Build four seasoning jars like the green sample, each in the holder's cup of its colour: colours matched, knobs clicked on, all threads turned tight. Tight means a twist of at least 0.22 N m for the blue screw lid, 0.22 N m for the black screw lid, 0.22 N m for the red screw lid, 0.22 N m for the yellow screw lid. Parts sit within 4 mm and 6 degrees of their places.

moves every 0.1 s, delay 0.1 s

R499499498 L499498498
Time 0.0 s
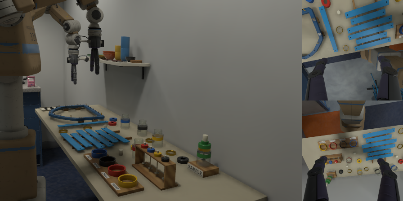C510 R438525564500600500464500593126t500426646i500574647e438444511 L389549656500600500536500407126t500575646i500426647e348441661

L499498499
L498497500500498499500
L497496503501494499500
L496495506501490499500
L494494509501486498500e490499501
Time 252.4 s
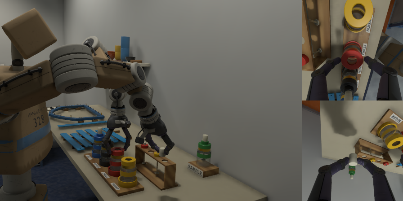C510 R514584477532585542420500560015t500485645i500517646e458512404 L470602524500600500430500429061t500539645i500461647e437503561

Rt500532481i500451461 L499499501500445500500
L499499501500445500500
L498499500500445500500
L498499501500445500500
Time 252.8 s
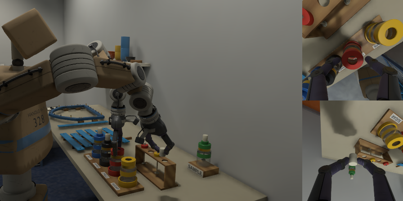C510 R514584477532585542420500560015t500485645i500516645e458512404 L470602524500600500502500400064t500540646i500460646e440507565

L499499501500444500500
L499499501500444500500
L498499501500446500500e504508501
L498499501500446500500
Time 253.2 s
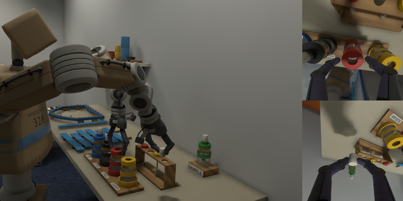C510 R514584477532585542420500560015t500485645i500516645e458512404 L470602524500600500574500433064t500540646i500460646e442512567

L498499501500445500500e503507500
L499499500500445500500e501503499
L499499500500444500500e500500496
L499499501500445500500
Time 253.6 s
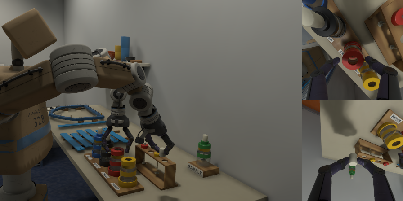C510 R514584477532585542420500560015t500485645i500516645e458512404 L470602524500600500600500506064t500540646i500460646e443514568

L498499501500446500500e500500499
L498499501500449500500
L498498501500468500500
hold
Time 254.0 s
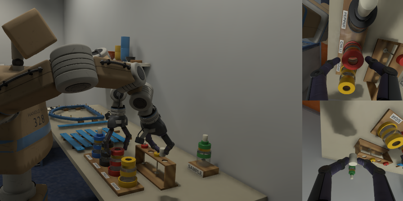C510 R514584477532585542420500560015t500485645i500516645e458512404 L470602524500600500572500569064t500540646i500460646e443514567

hold
hold
Lt500488500i500512500
Lt500488498i500517497
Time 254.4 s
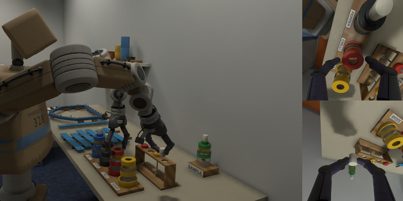C510 R514584477532585542420500560015t500485645i500516645e458512404 L470602524500600500558500582063t500540646i500460646e443515568

Lt500497500i500503500
Lt500489498i500516497
Lt500469490i500541484
Lt500455478i500558465
L499500501500506500500t500454475i500560460
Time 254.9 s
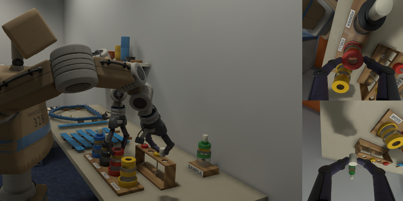C510 R514584477532585542420500560015t500485645i500516645e458512404 L470602524500600500558500582049t500533646i500468646e443515568

L499501501500516500500t500454476
L498503501500531500500t500456478i500560462
L498504501500547500500t500457478e497493496
L498505501500557500500i500560463e496491494
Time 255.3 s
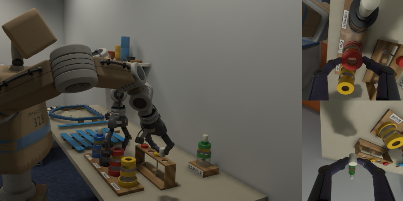C510 R514584477532585542420500560015t500485645i500516645e458512404 L470602524500600500576500566047t500531645i500467646e443514567

L498504501500562500500e496491494
L498504501500561500500e496492494
L497504502500561500500
L497504502500562500500t500458479i500559464
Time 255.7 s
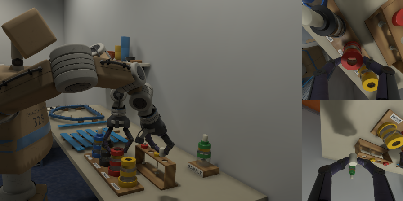C510 R514584477532585542420500560015t500485645i500516645e458512404 L471603524500600500599500487047t500531645i500467646e440509565

L498504502500561500500
L498504502500561500500
L498504502500561500500
L498504503500561499500e498498494
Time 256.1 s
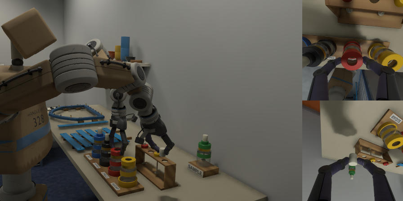C510 R514584477532585542420500560015t500485645i500516645e458512404 L470603524500600500552500415047t500531645i500467646e438505562

L498504503500560500500e501502498
L499504503500561500500e503505500
L499504502500561500500e502504499
L499504502500560500500e502504499
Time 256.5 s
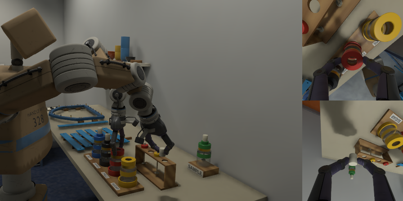C510 R514584477532585542420500560015t500485645i500516645e458512405 L470603523500600500466500406047t500531645i500467646e437503561

L499504502500561500500e500501496
L499504502500547500500
L499504502500525500500
hold
